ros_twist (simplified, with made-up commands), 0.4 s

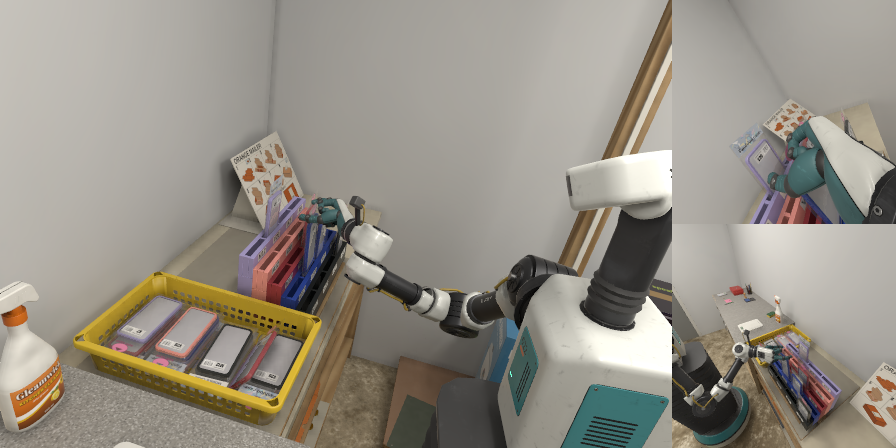R 518 -482 1144, 95 -14 -26, -8 -97 22, 40, tips 17 20 125, 21 42 63, 2 108 125, -10 38 59, -21 38 54. Base. Camera 339 554 1650, 9 -89 -45, -98 -16 13

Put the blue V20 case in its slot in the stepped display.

twist: {linear: {x: -0.002, y: -0.018, z: -0.015}, angular: {x: 0.12, y: 0.00, z: 0.00}}
gripper: {position: 0.025}
thumb: {thumb_x: 0.000, thumb_y: 0.000, thumb_z: 0.000}
index: {index_x: 0.000, index_y: 0.000, index_z: 0.000}
middle: {middle_x: 0.000, middle_y: 0.000, middle_z: 0.000}
ring: {ring_x: 0.000, ring_y: 0.000, ring_z: 0.000}
little: {little_x: 0.000, little_y: 0.000, little_z: 0.000}
cmd_vel: {linear: {x: 0.000, y: 0.000}, angular: {z: 0.000}}
